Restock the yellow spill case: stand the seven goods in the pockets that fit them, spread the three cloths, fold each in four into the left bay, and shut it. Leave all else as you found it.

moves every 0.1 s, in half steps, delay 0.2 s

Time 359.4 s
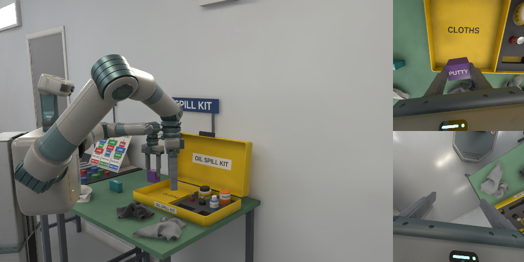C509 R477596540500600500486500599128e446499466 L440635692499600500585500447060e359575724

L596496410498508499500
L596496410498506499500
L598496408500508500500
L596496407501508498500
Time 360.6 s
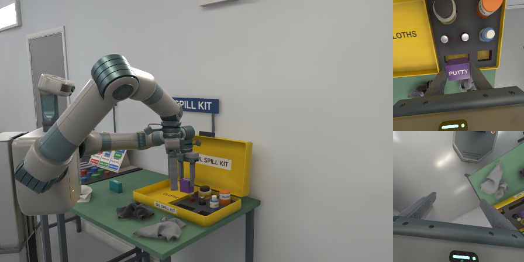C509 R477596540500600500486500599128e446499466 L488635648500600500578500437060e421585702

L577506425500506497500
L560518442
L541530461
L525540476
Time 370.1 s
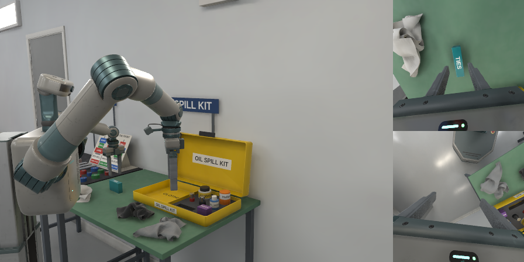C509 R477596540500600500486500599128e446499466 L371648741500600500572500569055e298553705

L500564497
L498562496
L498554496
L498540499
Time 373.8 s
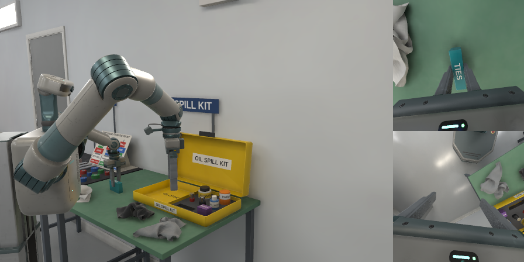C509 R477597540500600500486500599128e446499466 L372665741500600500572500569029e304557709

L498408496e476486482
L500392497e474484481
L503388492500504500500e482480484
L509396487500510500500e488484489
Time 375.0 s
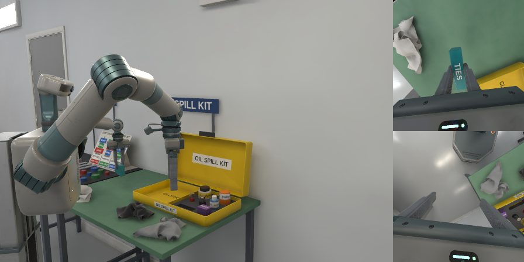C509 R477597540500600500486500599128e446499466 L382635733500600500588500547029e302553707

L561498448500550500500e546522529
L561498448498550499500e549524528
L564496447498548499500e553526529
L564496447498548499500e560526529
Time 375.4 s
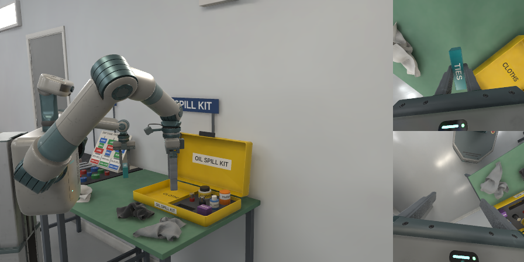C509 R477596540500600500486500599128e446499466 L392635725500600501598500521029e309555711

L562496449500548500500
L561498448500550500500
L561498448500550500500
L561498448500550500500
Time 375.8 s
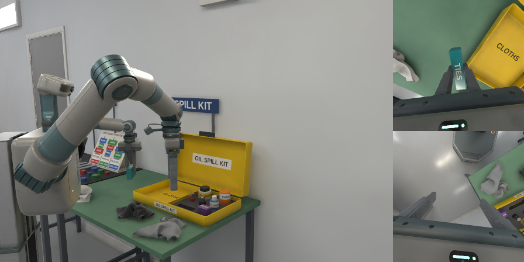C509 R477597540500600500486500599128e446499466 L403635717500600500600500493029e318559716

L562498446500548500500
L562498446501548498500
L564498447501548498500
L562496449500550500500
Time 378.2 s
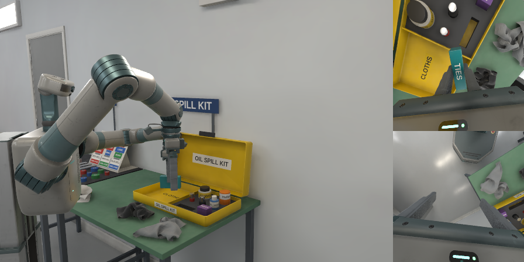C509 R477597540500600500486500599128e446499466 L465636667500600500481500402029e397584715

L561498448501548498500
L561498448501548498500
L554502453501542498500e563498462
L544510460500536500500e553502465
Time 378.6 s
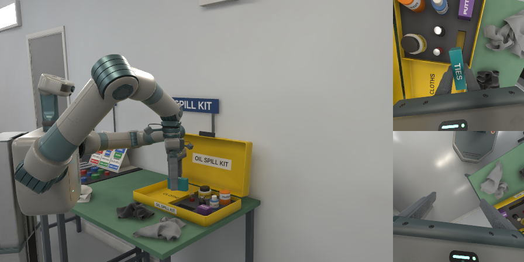C509 R477597540500600500486500599128e446499466 L475636659500600500455500411029e409585709

L530522473500526500500
L520534483498518499500
L510548490
L504558495
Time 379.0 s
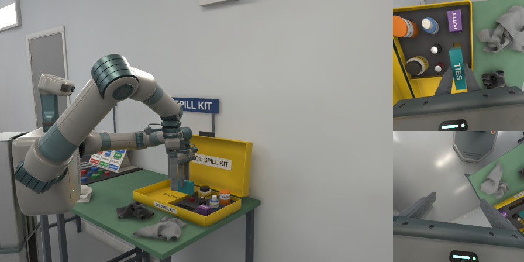C509 R477597540500600500486500599128e446499466 L484637652499600500437500423029e418586704

L500564497
L498562499
L498552499
L498538499
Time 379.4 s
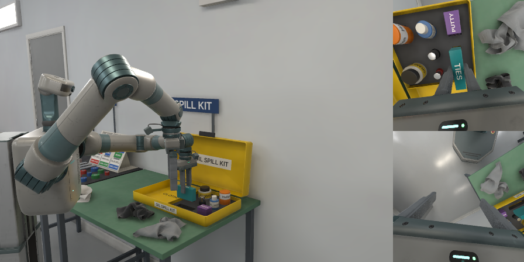C509 R477596540500600500486500599128e446499466 L485646651500600500433500425029e418590703

L498520499
L497508498
hold
hold
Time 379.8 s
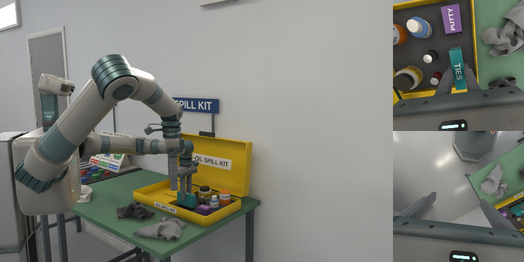C509 R477597540500600500486500599128e446499466 L485654651500600500433500425029e417594702

hold
L498500499
L496502499
L496506499
L496508499
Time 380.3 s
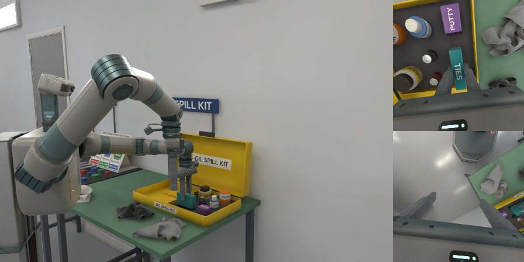C509 R477597540500600500486500599128e446499466 L485655651500600500433500425029e417594703

L496510499
L498512499
L498514499
L498518499
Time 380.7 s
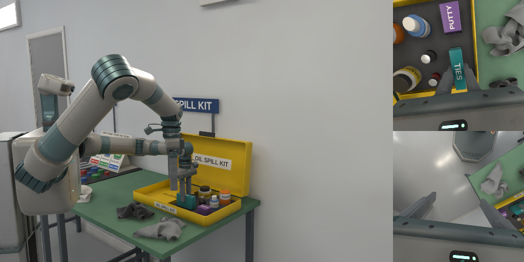C509 R477597540500600500486500599128e446499466 L485656651500600500433500425029e417595703

L498524499
L497528498
L497526498
L498520499
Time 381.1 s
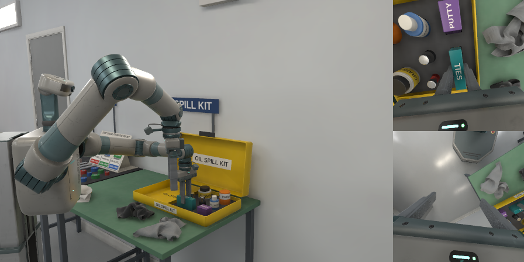C509 R477597540500600500486500599128e446499466 L485659651500600500434500425029e416596702

hold
hold
hold
hold
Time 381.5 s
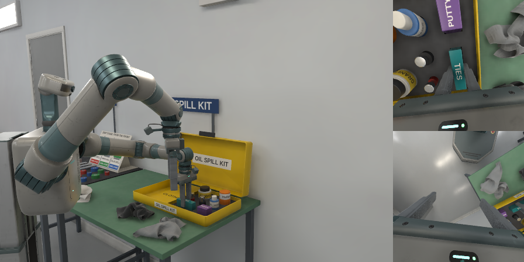C509 R477597540500600500486500599128e446499466 L485664651500600500434500425029e416598702

L497498498502500501516
hold
hold
hold
hold
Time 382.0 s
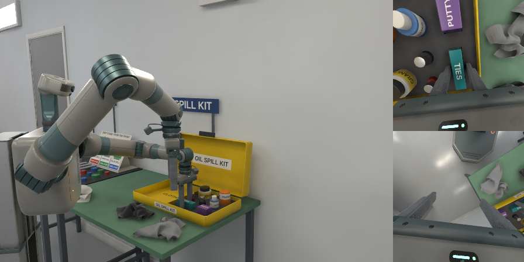C509 R477596540500600500486500599128e446499466 L484664651500600500433500425045e416598702

hold
L498490499
L500480497
L500460497
L500442497
L498422499e509462504
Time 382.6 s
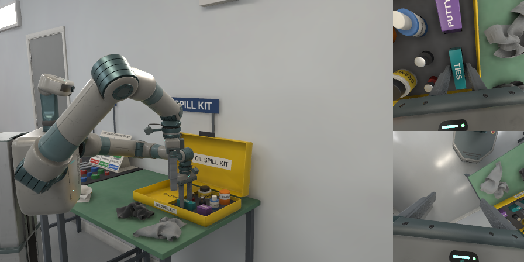C509 R477597540500600500486500599128e446499466 L485663651500600500434500425045e416598702

L496410499
L492400501500498500500
L481400506500494500500
L460414518500484500500
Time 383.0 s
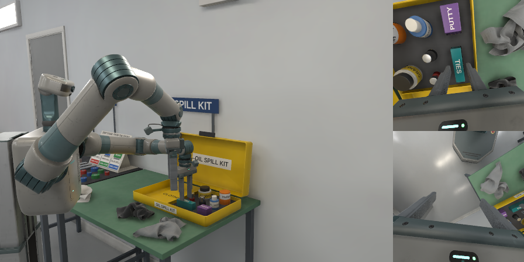C509 R477597540500600500486500599128e446499466 L485652651500600500434500425045e417593703

L435434527500474500503
L416452537500464500500
L404464543500460500500
L400470545499458502500
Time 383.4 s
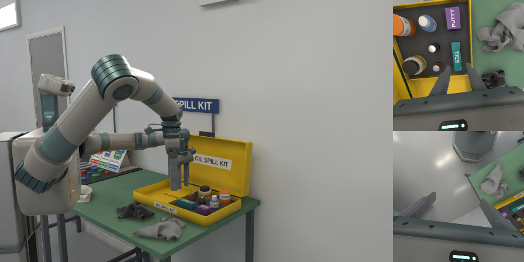C509 R477597540500600500486500599128e446499466 L480638654500600500439501421048e414586706

L397472546499456502503
L397474546499456502500
L397474546500456503500
L397474546500456503500
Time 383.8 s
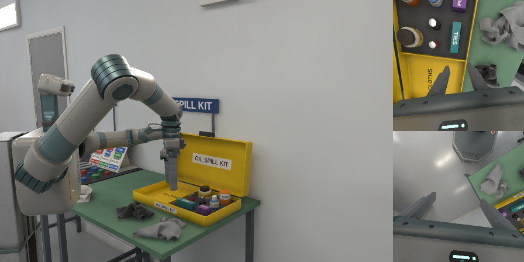C509 R477596540500600500486500599128e446499466 L464632661501600500459501409051e400583714

L394472546500456503503
L394472546500456500500
L394472546500456500500
L397472546499456502500
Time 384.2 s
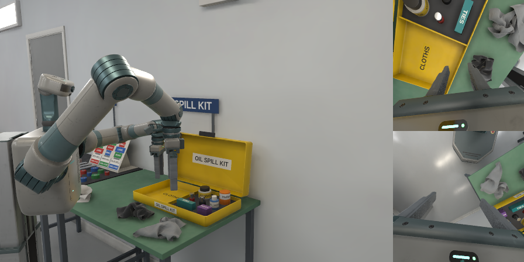C509 R477597540500600500486500599128e446499466 L447628670500600501483501401054e382579721

L397474546499456502503
L397474546499456502500
L397472546500456500500
L398472544502456501500
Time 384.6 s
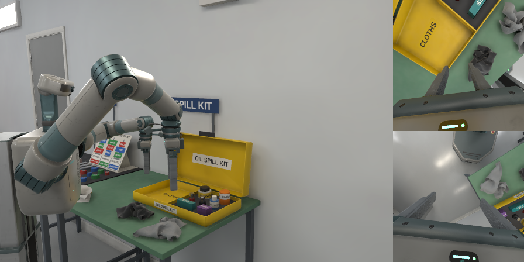C509 R477596540500600500486500599128e446499466 L430624678501600500509500400057e361573724

L402474542502458501503e377468481
L414478536499464502500e392476478
L429480529499470502500
L447486521499478502500
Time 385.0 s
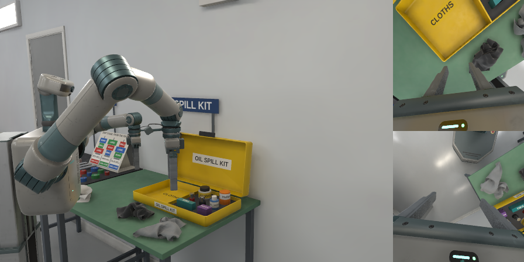C509 R477596540500600500486500599128e446499466 L414620686501600501533501406060e339566722

L465490514502486501500
L480494507502492501500
hold
hold
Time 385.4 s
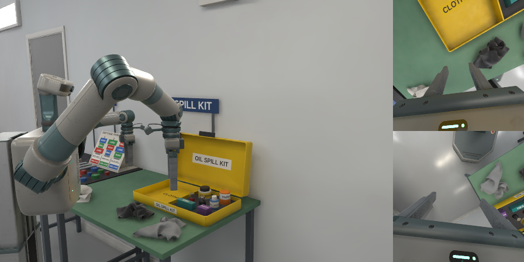C509 R477596540500600500486500599128e446499466 L404618690500600500546500411060e326564719

hold
hold
L492498501500498500500
L484498508500496500500
L469498522500492500500
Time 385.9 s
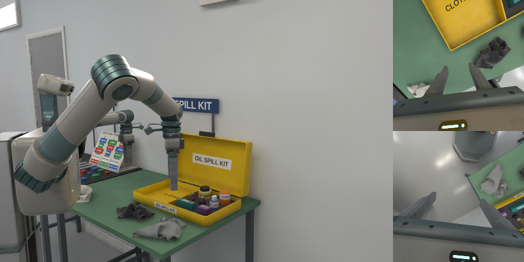C509 R477597540500600500486500599128e446499466 L403618691500600501548501412060e324563719

L455500534500488500500
L436500550500482500500
L422502562500476500497e400484454
L409502572500472500500e394486445
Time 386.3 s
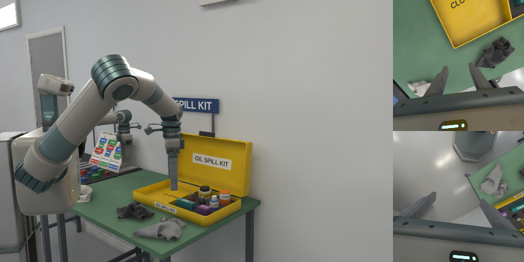C509 R477597540500600500486500599128e446499466 L399618695500600500552501415060e319562717

L404502576501472498500e396488439
L403502578501472498500e406492438
L402502579502472501500e417490441
L402502579502470501500e427494444
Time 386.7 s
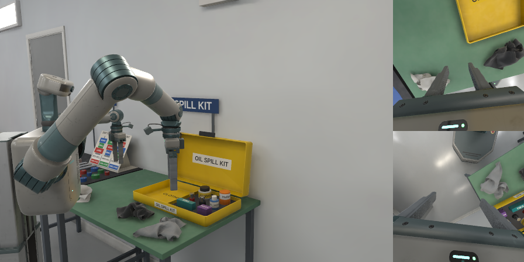C509 R477596540500600500486500599128e446499466 L384618707500600500564500423057e302559708

L402502579502470501497e435498447
L402502579502470501500
L400502578502472501500
L402502579502472501500
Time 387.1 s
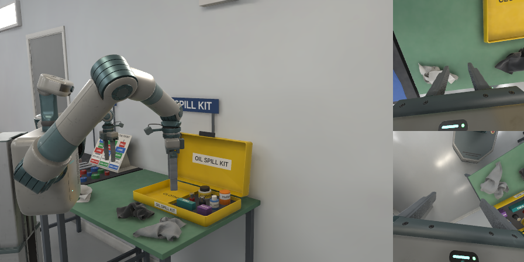C509 R477597540500600500486500599128e446499466 L369619721500600500576500435054e288558698

L400504578502472501500e464500464
L402502579502470501500e471504471
L402502579502470501497
L402502579502470501500
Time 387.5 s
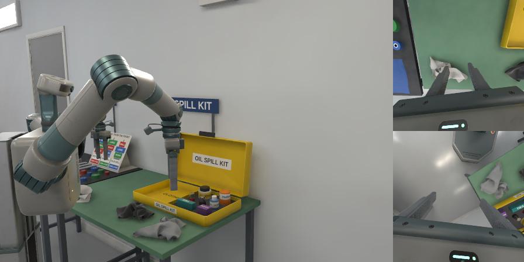C509 R477597540500600500486500599128e446499466 L353620734500600500585500448054e281558691

L402504579503472500500
L403502578503472500500
L407502573502474501500
L418500564502476501500e504506505
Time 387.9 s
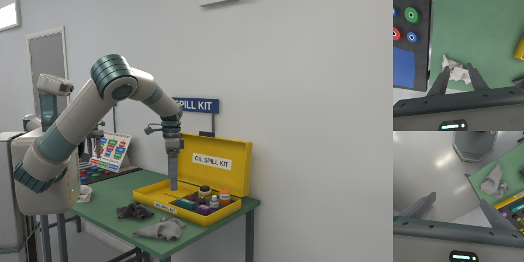C509 R477597540500600500486500599128e446499466 L337621748500600499593499463051e278558688

L431502553502480501500
L452500539502486501500
L467498525502490501500
L482498511
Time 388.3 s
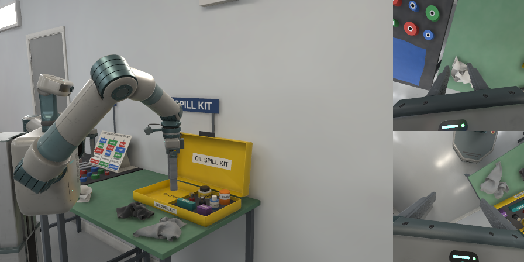C509 R477597540500600500486500599128e446499466 L324621759500600499597499476051e277559688

hold
hold
hold
L498498499
L501498498
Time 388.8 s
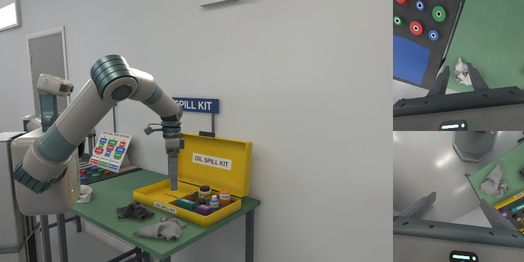C509 R477597540500600500486500599128e446499466 L322622761500600500598500479051e278559688

L504498498 B500501501
L509496494 B499502502
L512498494 B498502503
L516498495500502500500 B498503504
L519498491 B498504505
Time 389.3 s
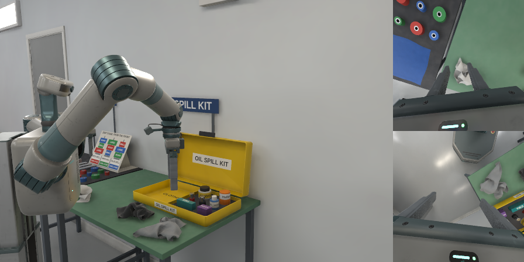C509 R477597541500600500486500599128e446499467 L322621761500600500598500479051e277559689

L524496491500504500500 B498505505
L530498490 B497505506
L536498489500504500500 B497505507
L539498487501504498500 B497506508
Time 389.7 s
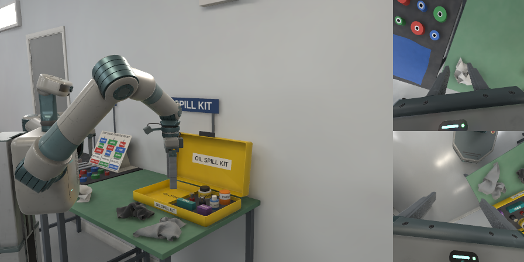C509 R476596544500600500484500599128e446499470 L321621762500600500598500480051e275559690

L541498485501506498500 B497507509
L546498484 B496508510
L549498484500506500500 B495508511
L552498484500506500500 B495508511
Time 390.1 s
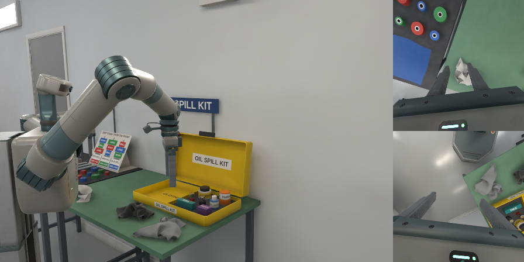C509 R475597550500600500482500598128e447499474 L321621762500600501598500479051e272559692

L556498482500506500500 B495509512
L561496481498506499500e519504521 B495510512
L567498480498506499500e523508527 B494510513
L570498479498508499500 B494511514
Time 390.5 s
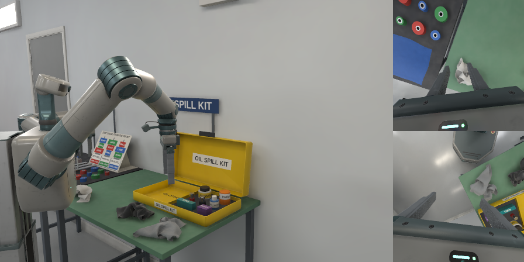C509 R472596557500600500478500598128e447499481 L320621762499600501598501480051e267558695

L571498478500508500500 B494511515
L572498476500508500500 B494512515
L575498476500508500500 B493512516
L581496475501508498500 B493513516
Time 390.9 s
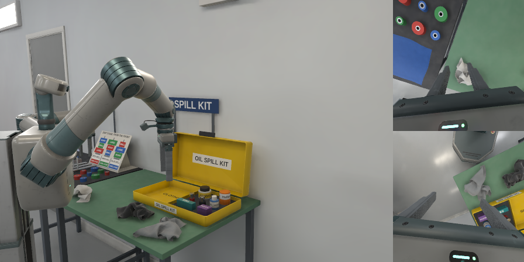C509 R469596567500600500474500597128e447499489 L320622762499600500598501480051e262559700

L582496473500508497500 B493513517
L585498473500508497500e538510540 B493513517
L587498472498510499500 B492513518
L590498472500510500500 B492514518
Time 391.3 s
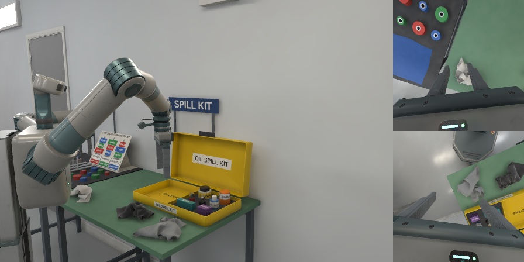C509 R464597578500600500470500595128e446499499 L319621762500600500598500480051e256558706

L591496470500510500500 B492515518
L593498472500510500500 B492515519
L596498471500510500500 B492515519
L596498471501510498500 B492515519
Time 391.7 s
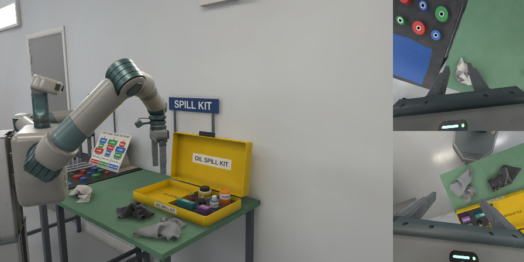C509 R459597589500600500465500594128e445499509 L319621762499600500598501480051e250559713

L597498470501510498500e558518553 B491515519
L600498469498510499500 B491515520
L600496469498510499500 B491515520
L600496469498510499500 B491516521
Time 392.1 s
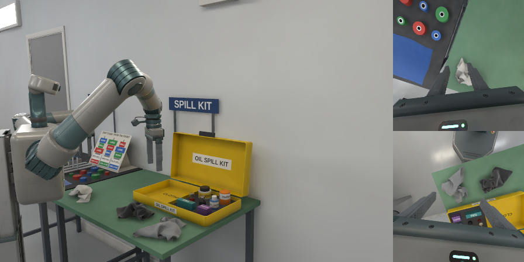C509 R452597601500600500459500591128e442499521 L319622762499600501598501480051e245560721

L603498469500510500500 B491516521
L601498468500510500500 B492516520
L603498469501512498500 B492515520
L603498469501512498500 B491516520
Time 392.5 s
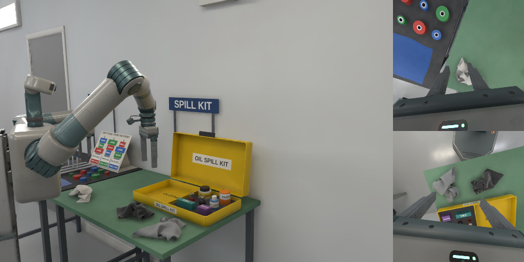C509 R444596614500600500454500589128e440499532 L319622762499600500598501480051e240563730

L603498469501512498500 B491516520
L600498469500510500500 B491516520
L600498469498510499500 B491515521
L601496468498510499500 B491515520
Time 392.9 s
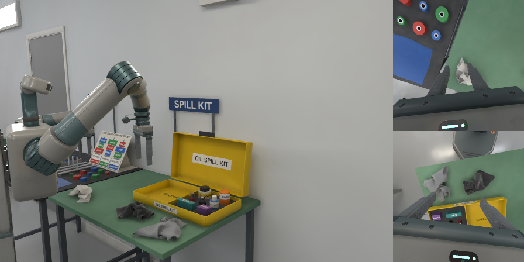C509 R436596625500600500449500586128e436499544 L319622762500600501598500480051e238567739

L598496468500510500500 B492515519
L598496468500510500500 B492515519
L597498470500510500500 B492515519
L596498471501510498500 B492514519
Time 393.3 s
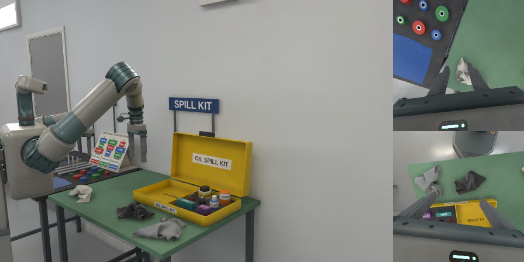C509 R427596636500600500444500583128e432499555 L319621762500600500598500480051e237571747

L593498472501510498500e593514536 B492514519
L591496470501510498500 B492514518
L589496471500510500500 B492514517
L587498472500508500500 B493513517
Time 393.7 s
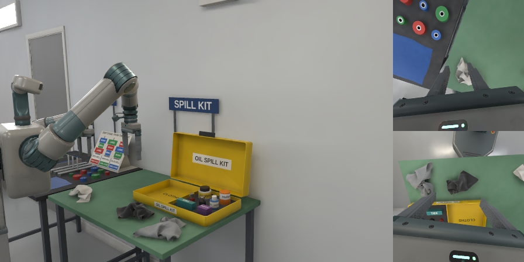C509 R418596646500600500439500579128e427499565 L319622762500600500598500480051e237575753

L583498474500508500500 B493513517
L582498476500508500500 B493513516
L581498475501508498500 B493512516
L576498474501508498500 B494511515
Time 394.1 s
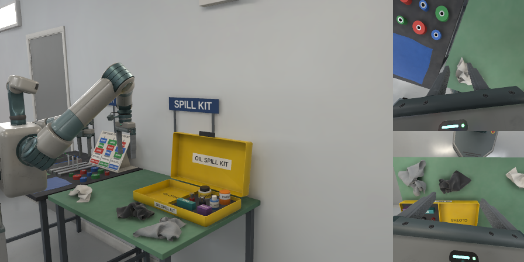C509 R409597655500600500435500576128e423499575 L319622762499600500598501480051e238577758

L575496476501508498500 B494511515
L571496478500508500500 B494511514
L567498480500508500500 B494510513
L563498479 B495510512
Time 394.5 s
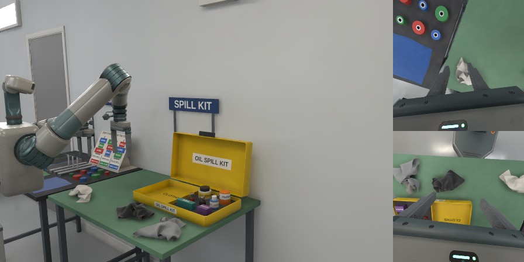C509 R402597662500600500432500573128e418499583 L319621762500600500598500480051e238578761

L561498481501506498500 B495509512
L559496481501506498500 B495509511
L553498482500506500500e552496506 B496508510
L550496482500506500500e555496506 B496507509
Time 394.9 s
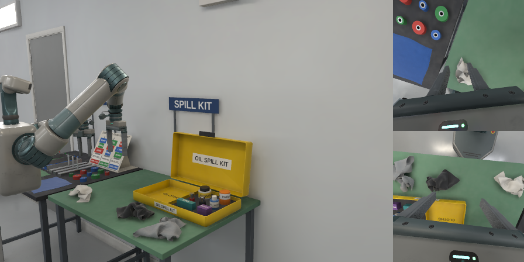C509 R395597667500600500429500571128e414499589 L319622762500600500598500480051e239579762

L546498484 B496506509
L543498485501504498500 B497506508
L537496487501504498500 B497506507
L533498489 B497505506
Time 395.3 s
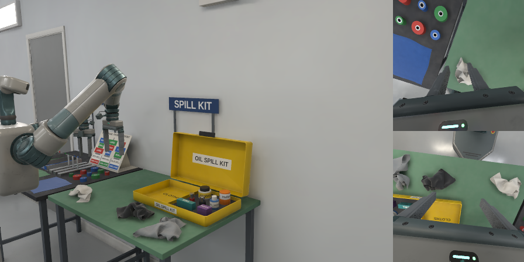C509 R390597671500600500427500569128e411499594 L320622761500600500598500480051e239579763

L527498490500504500500 B498504506
L523498489 B499504505
L522498491 B498503504
L518498493 B498502502
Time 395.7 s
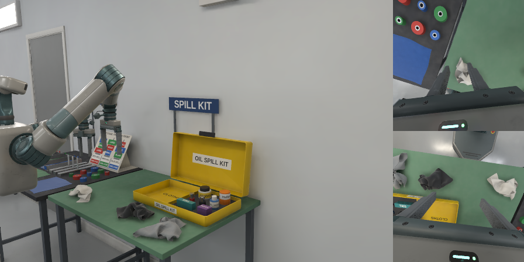C509 R386596674500600500426500567128e409499597 L320621761500600500598500479051e239579763

B499501502
L506496495
hold
hold
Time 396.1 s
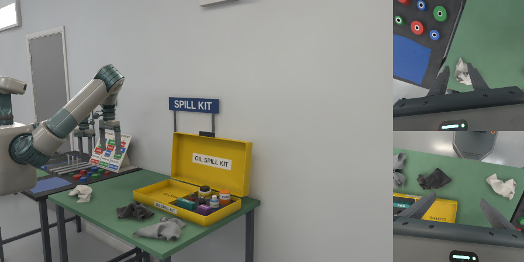C509 R385596675500600500426500567128e408499598 L321621761500600500598500480051e240579763

hold
hold
R497500498500502500500e505508506
R496502499500506500497e511514508
R493508500500514500500e516522512
